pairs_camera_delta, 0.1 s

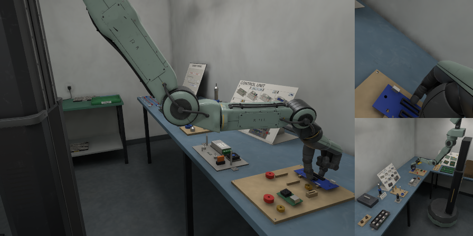R 471 187 779, 5 96 28, 95 -13 29, 17, tips 19 30 149, 20 80 151, 8 52 81, -14 49 72. Base. Camera 1255, -5 -96 -27

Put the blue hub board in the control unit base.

position x=+0 y=-3 z=-1 rotation rx=+0.0 ry=+0.0 rz=+0.1 grip=-15 thumb thumb_x=+2 thumb_y=+22 thumb_z=-6 index index_x=+3 index_y=-21 index_z=-7 middle middle_x=+0 middle_y=+0 middle_z=-3 ring ring_x=+0 ring_y=+1 ring_z=-3
